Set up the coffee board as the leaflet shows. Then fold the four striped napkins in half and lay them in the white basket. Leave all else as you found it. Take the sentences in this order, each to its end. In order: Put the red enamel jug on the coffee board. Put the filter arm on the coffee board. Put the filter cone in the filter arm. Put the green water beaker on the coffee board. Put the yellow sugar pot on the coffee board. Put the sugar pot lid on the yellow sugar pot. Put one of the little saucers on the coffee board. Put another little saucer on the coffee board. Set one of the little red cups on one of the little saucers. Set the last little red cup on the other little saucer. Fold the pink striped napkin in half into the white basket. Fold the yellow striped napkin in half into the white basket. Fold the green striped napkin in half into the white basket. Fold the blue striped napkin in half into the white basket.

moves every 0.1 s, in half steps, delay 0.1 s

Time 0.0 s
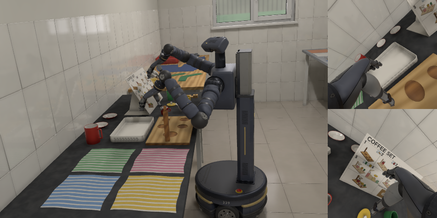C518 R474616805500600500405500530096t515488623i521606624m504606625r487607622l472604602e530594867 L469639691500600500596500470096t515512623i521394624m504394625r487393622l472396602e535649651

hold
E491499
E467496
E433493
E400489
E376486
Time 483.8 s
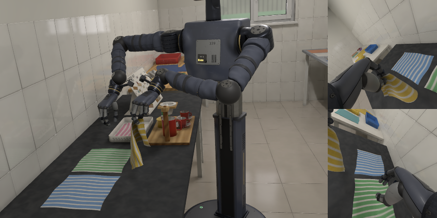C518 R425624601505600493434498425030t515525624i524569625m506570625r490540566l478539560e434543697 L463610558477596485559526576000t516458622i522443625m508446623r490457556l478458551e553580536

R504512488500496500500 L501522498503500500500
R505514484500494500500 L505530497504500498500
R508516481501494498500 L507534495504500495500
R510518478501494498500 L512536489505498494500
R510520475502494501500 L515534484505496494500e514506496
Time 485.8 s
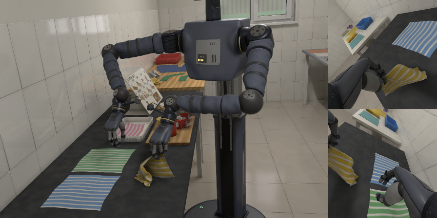C518 R438641575510599501452506413030t515525624i524569625m506570625r490540566l478539560e424550664 L483644541497600508553495585000t516457622i522443625m508446624r490457556l478458551e573590531

R517514475501494498500e499504463 L524532476510498498500
R517514475501494498500e500504462 L527528476508498499500
R518514474501494498500e501508467 L528526474508496499500
R518512474501494498500e502508466 L531526474508498499500
R520514475503494500500 L531526474508498499500
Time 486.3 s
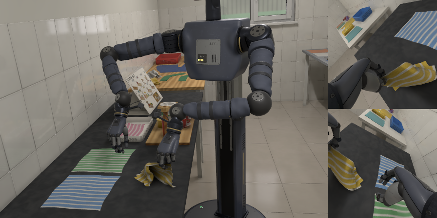C518 R443645567512599504457509410030t515525624i524569625m506570625r490540566l478539560e424552652 L490653534499599517550486585000t516457622i522443625m508446624r490457556l478458551e582591529

R518514474503494500500 L528524474508498499500
R518516474501494498500 L530524473507498501500
R518514474501492498500 L530524473507498501500
R517514475503492500500 L531526474508498499500
R517514475503494500500 L530524475508498499500
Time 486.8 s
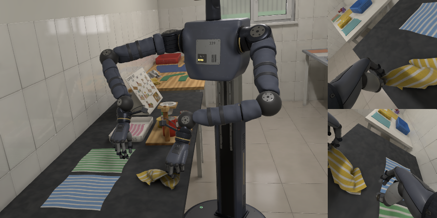C518 R447648561512599507463511408030t515525624i524569625m506570625r490540566l478539560e425554645 L497659528499597523549480585000t516457622i522443625m508446624r490457556l478458551e589592528

R519514477503494500500 L528524474507498501500e525494492
R519514477501492498500 L528522474507500501500
R515512478501494498500 L527518476507500501500
R514510483501494498500 L522514479506500502500
R511508486502496501500 L518512484506500502500
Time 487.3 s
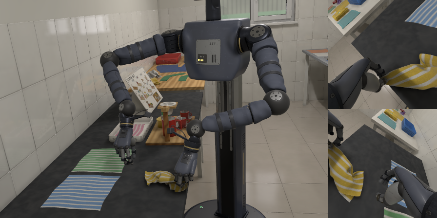C518 R452652555512599509468513406030t515525624i524569625m506570625r490540566l478539560e427556636 L505665521499595530548474584000t516457622i522443625m508446624r490457556l478458551e596591527

R508506491 L514508488
R503504493500498500500 L508506493
L503502497
hold
R500498500
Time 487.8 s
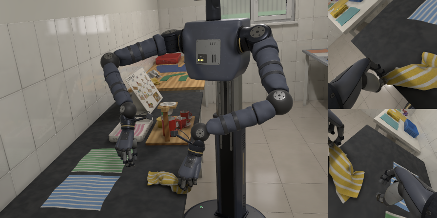C518 R453653553512599510470514405030t515525624i524569625m506570625r490540566l478539560e428557633 L507666519498595532548473583000t516457622i522443625m508446624r490457556l478458551e598591527

hold
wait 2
L500498503
R501500498 L502496504500498500500
R503500497500498500500 L505492504
R503500497500496500500t500499500i500501500 L506488505498496499500
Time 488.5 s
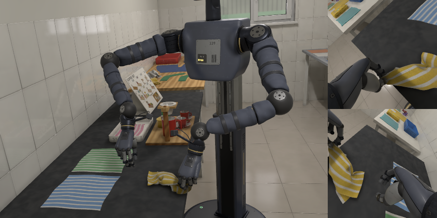C518 R453653553512599510470513405030t515525624i524569625m506570625r490540566l478539560e428557633 L508666520498595532548473584000t516457622i522443625m508446624r490457556l478458551e599591527

R504500495500496500500 L511484506498494499500
R504500495503496500500 L511482509497492500500
R505500494503494500500e504492483 L512482510497492497500
R506498492500494500500t500499500m500501500e504490483 L514480511497492497500
R505500494500494500500e503492487 L514482511497492497500
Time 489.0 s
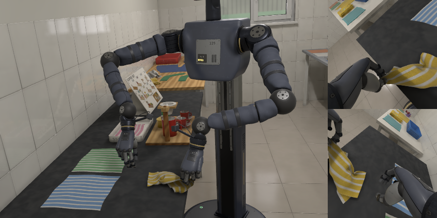C518 R454653551512599512475514404031t514524624i524570625m506570625r490540566l478539560e429555629 L511661522497596529541475587000t517457622i522443625m508446624r490457556l478458551e602590526

R505500494501494498500i500501500m500501500e502494491 L516484513495492496500
R508502493501494498500 L517486511497492495500
R508500493502494501500t501499500m500501500 L518490512497494495500
R508502493502494501500 L518492512497494495500
R509502492500494500500 L521494512495494493500
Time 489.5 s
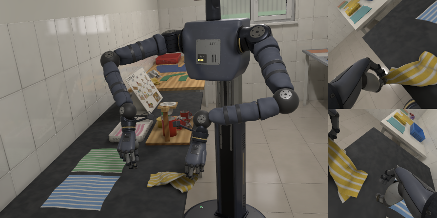C518 R456653550511598514480516403034t515523624i524571625m506571625r490540566l478539560e429555627 L515658525498597526535477591000t517457622i522443625m508446624r490457556l478458551e604590526

R511502493501494498500 L521496509496494492500
R511502493501494498500t500499500i500501500m500501500 L520496511496494492500
R509502492500496500500 L518496512495494493500
R508502493502496501500 L518496509497496495500
R509502495502496501500 L515496507498496496500
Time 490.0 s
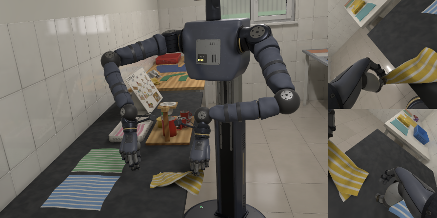C518 R458654548511598515485516402035t515522624i524572625m506572625r490540566l478539560e430555624 L520656527503598521529479593000t517457622i522443625m508446624r490457556l478458551e605591527

R507500495500496500500 L512496507498496496500e498494496
R504500498 L508498506498498496500e497496497
R501500498 L504498501e498498499
L502500501
L502500501
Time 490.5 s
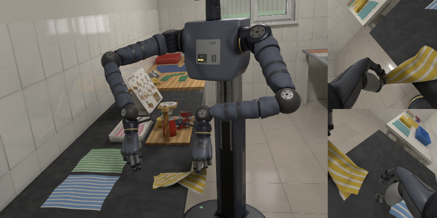C518 R460655547511598515487517402036t515522624i524572625m506572625r490540566l478539560e431555622 L523656528505598520526479594000t517457622i522443625m508446624r490457556l478458551e605590526

hold
hold
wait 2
R504502498
R508504496
R515506491497498500500
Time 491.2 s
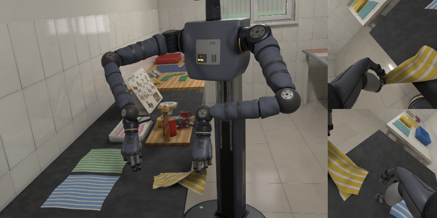C518 R460655547511598515487517402036t515522624i524572625m506572625r490540566l478539560e431555622 L523656528505598520526479594000t517457622i522443625m508446624r490457556l478458551e606590526

R518508487496498502500
R527514483495500503500
R529516480495500503500t500499500i500501500
R533518478493500502500
R536518475492500504500
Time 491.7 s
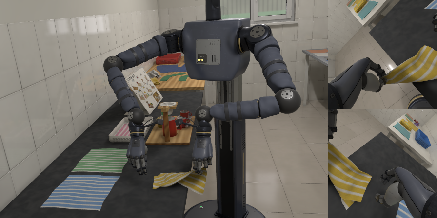C518 R466658542509599511488512402036t515521624i524573625m506572625r490540566l478539560e434560619 L523656528505598520526479594000t517457622i522443625m508446624r490457556l478458551e606590526

R537520476492500504500e519532482
R537520476490498502500t500499500m500501500e521532483
R536524478490500502500e523536488
R533528481492500504500
R528530484492500504500
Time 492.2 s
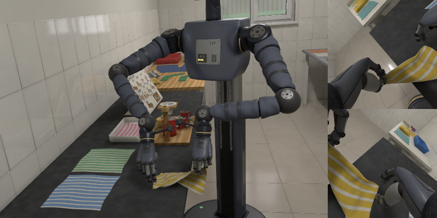C518 R476664536506600504488505401038t515520624i524573625m506573625r490540566l478539560e439569615 L523656528505598520526479594000t517457622i522443625m508446624r490457556l478458551e606590526

R524530486492500501500i500501500m500501500
R519528489493500499500
R512524494494500501500
R507516498
R501510498
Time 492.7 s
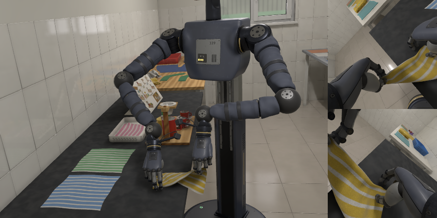C518 R481671533505600498488499401039t515520624i524574625m506574625r490540566l478539560e445578614 L523656528505598520526479594000t517457622i522443625m508446624r490457556l478458551e606590526

R499506502t500504500i500497500m500498500l501500499
R501502506t500502500i500496500m500497500l501500500
R501500506t500505500
R501500506t501513497i499493498m500493498r500500497l500500498
Rt500500501i500499500m500499500r500500501l499500500
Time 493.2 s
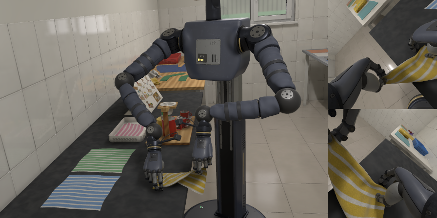C518 R481672533505600498488499401031t515525624i524570625m506571625r490540566l479539560e445580615 L523656528505598520526479594000t517457622i522443625m508446624r490457556l478458551e606590526

R502500504t500506499i499495499m500496499r500500499l500500499
R502500504t499497501i500500501m500499501r500500501l500500501
R501500506t500503500i500499500m500498500
R501498506t501514496i500494498m500493498r500500498l500501499
Rt503526490i499487496m500487495r500500497l501500497
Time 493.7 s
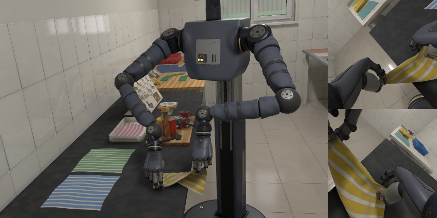C518 R481672534505600498488499401021t515530624i523566625m506567625r490540565l478539559e445580616 L523656528505598520526479594000t517457622i522443625m508446624r490457556l478458551e606590526

R500500503t503524490i499488496m499488495r500500497l501501497
Rt501511496i499493499m499494498r500500497l501501498
Rt500505499i499496500m500497500r500500497l501501498
Rt500502501i499497500m500498501r500500497l500500498
Rt500499501m500499501r500500497l500500498
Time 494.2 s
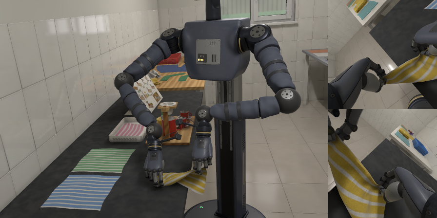C518 R481672535505600498488499401000t517545620i523559624m506558623r490540560l479540555e444580616 L523656528505598520526479594000t517457622i522443625m508446624r490457556l478458551e606590526

Rt499497502i500498500r500501497l500500498
Rt499496502i501499500m501500500l500501498
Rt499495502i501501501m501501501
Rt499496502r499501501
Rt500497501r499501502l500499502
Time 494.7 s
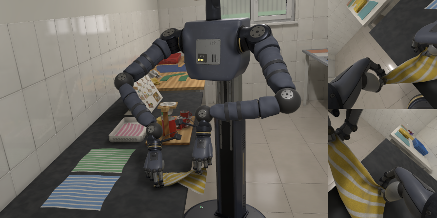C518 R481672535505600498488499401004t515540623i523558625m506559624r490541557l478541552e444580616 L523656528505598520526479594000t517457622i522443625m508446624r490457556l478458551e606590526

Rr500500503
Rt500498500r500500503l501499503
Rl501500502
R502500504t500498501r500500502l501499502
R502500507t500502501i500496501m500496501r500499505l500499504
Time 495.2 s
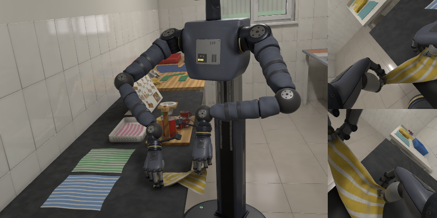C518 R481672535505600498488499401008t515537623i524559625m507559625r490541561l479540555e444580616 L523656528505598520526479594000t517457622i522443625m508446624r490457556l478458551e606590526

R501500508
R499500507t500504500i500495500m500496500
R501500506t500505500i500493499m500494500
R502500504i500493499
Rt500505500i500494499m500494500
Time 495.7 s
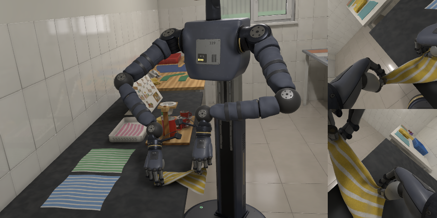C518 R481672537505600498488499401000t515540625i525553626m507553626r490540566l479539559e444580618 L523656528505598520526479594000t517457622i522443625m508446624r490457556l478458551e606590526

Rt500507499i499494498m499493499
Rt500507498m499495498
Rt502521492i496490496m498489494r500500498l500500499
Rt504532485i494484494m498484490r500500497l501500497
Rt505535482i494482492m499482489r500500497
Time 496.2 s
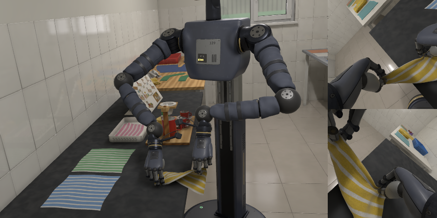C518 R481672537505600498488499401000t515541625i525551626m505552627r490540565l478539559e444580618 L523656528505598520526479594000t517457622i522443625m508446624r490457556l478458551e606590526

Rm499482489r500500497l501501497
Rt504534482r500500497
Rr500500497l500500498
Rr500500497l500500498
Rl500501498
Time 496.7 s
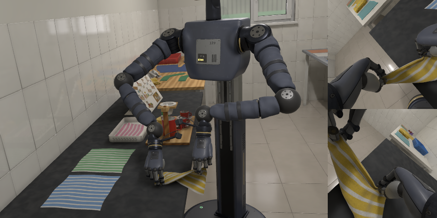C518 R482672537505600498488499401000t514542625i524550626m506551626r490540560l479540554e444580618 L523656528505598520526479594000t517457622i522443625m508446624r490457556l478458551e605590526

Rr500501497l500501498
R499498502l500501498
R497494500 L499498502499500502500
R497490500r500501499l500501499 L499498502497500503500
R498484499500498500500 L499498502496500505500
R498480499r499501499 L499498502496500505500
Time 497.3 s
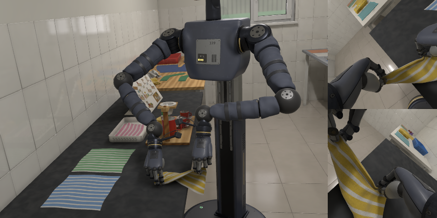C518 R481671537505600498488499401000t514542625i524550626m506551626r490541557l478541551e443580618 L522656529504598519527480594000t517457622i522443625m508446624r490457556l478458551e606590527

R497476500501498498500r499501499e488474493 L499496502495500506500
R496476502501498498500e487472494 L497496503495500506500
R494474501e487478500 L499496504495500506500
R496476502501498498500r500501500 L499494502495500509500
R494474501 L499494502495502509500
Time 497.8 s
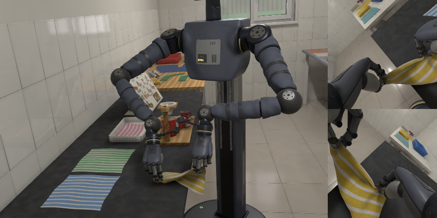C518 R480665537505600499489499401000t514542625i524550626m506551626r490542556l478542551e440574617 L522655529499599515528486595000t517457622i522443625m508446624r490457556l478458551e607591527

R496474502 L499494502497502507500
R493476502500500497500 L499496502497500507500
R495476503 L499496502497500507500
R493476502 L497496503495500506500
R494478501498498499500 L497496503495500506500
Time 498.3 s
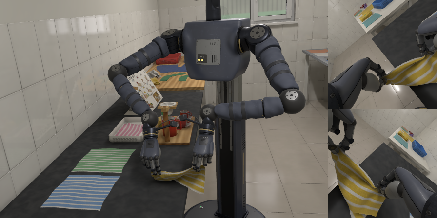C518 R479659537507600499490500400000t514542625i524550626m506551626r490543556l478542551e437570619 L521654529492599512529491595000t517457622i522443625m508446624r490457556l478458551e610591528

R496482502 L499496502497500507500
R497484500 L500496500498502506500
R497488500501500498500 L500498500497500503500
R497492500 L500498500499500502500
R499496502
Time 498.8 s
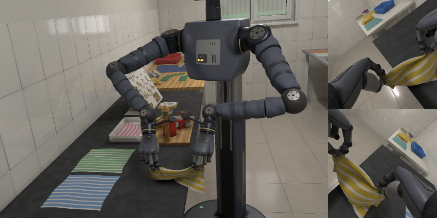C518 R478654538508600499491499400000t514542625i524550626m506551626r490543556l478542551e435566620 L521653529487599508530496595000t517457622i522443625m508446624r490457556l478458551e612592528

L500498500499500502500
hold
hold
hold
hold
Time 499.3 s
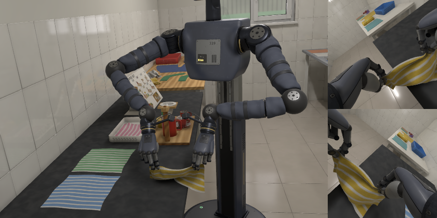C518 R478653538508600499491500400000t514542625i524550626m506551626r490543556l478542551e435566620 L520652529486599508530497595000t517457622i522443625m508446624r490457556l478458551e612592529

R499496502 L499498502
R497492503 L497494503
R495486506500502500500 L495486503500502500500
R494482508 L495482503499502502500
R492476509500502500500 L493476505499504502500
R490472512500504500500e487478513 L492472507499504502500e495488491
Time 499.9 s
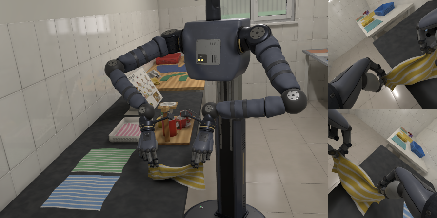C518 R477650539508600499490500401000t514542625i524550626m506551626r490543556l478542551e433563622 L519650530485599508531497595000t517457622i522443625m508446624r490457556l478458551e612591528

R489468514500504500500 L489468507497504503500
R487466516500504500500 L487468507497504503500
R485466519500506500500 L483468509499506502500
R482468519500508500500 L480470509500506500500
R481472521500508500500 L478472508500508500500
